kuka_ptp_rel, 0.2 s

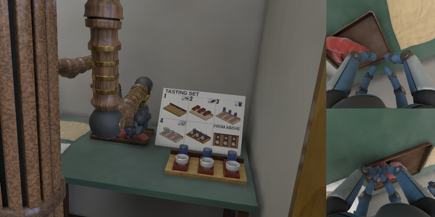R joints -10 -3 12 104 14 -83 -32, 603 -208 64, 31 21 -93, 81 45 37, 0, tips 0 -9 179, 13 3 179, -4 10 178, -13 -1 180. L joints -29 37 14 59 -8 -95 -55, 752 -24 123, 0 0 -100, -32 95 0, 40, tips 0 30 179, 30 0 178, 0 -30 178, -30 0 178. Torso joints 561. Base. Camera -776 -558 617, 95 14 -28, 17 -98 6

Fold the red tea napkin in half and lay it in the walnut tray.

L: PTP_REL {A1 -0.11, A2 0.54, A3 -0.90, A4 -1.64, A5 0.43, A6 0.86, A7 -2.64}
L: GRIP(33.1)
L: SET_thumb({thumb_x 0.0, thumb_y 0.2, thumb_z -0.4})
L: SET_index({index_x 1.2, index_y 0.0, index_z 0.5})
L: SET_middle({middle_x 0.0, middle_y -0.2, middle_z 0.5})
L: SET_ring({ring_x -1.2, ring_y 0.0, ring_z 0.5})
